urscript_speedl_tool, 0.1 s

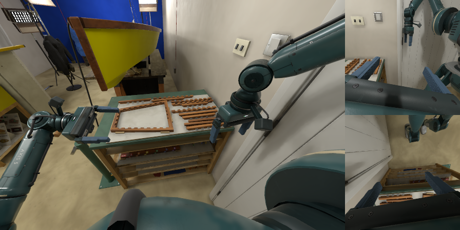R 193 311 261, 0 100 0, -96 0 -29, 110. L -214 281 286, 100 7 5, 3 21 -98, 110. Base. Head -17 40. Camera 609, 0 65 76, 100 0 0

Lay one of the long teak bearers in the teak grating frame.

speedl(in_tool([0.000, -0.001, 0.000, 0.00, 0.00, 0.00]), a=5) # right
rq_move(0) # right
speedl(in_tool([0.000, 0.000, 0.001, 0.00, 0.00, 0.00]), a=5) # left
rq_move(0) # left
set_base([0.000, 0.000, 0.00])
set_head([0.00, 0.00])
